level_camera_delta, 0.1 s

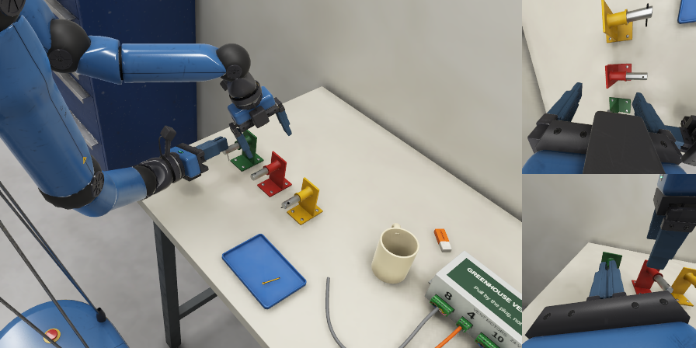R -38 810 955, 77 -1 64, 59 -37 -71, 5. L 69 764 924, 39 92 5, -84 38 -40, 94. Base. Camera 900, 5 69 73, 100 -7 0

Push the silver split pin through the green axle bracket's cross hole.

R501503498499501501536 L501500500 B500500500
